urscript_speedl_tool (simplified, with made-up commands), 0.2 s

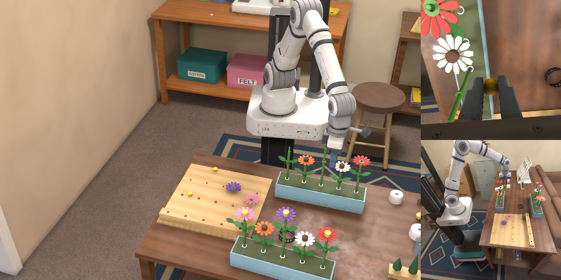R 382 1060 1340, 0 100 1, -34 0 -94, 17. Base. Camera 1279, -2 58 81, 100 3 0

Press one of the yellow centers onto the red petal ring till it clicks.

speedl(in_tool([0.191, -0.110, -0.099, 0.00, 0.00, 0.00]), a=5)
rq_move(236)
set_base([0.000, 0.000, 0.00])
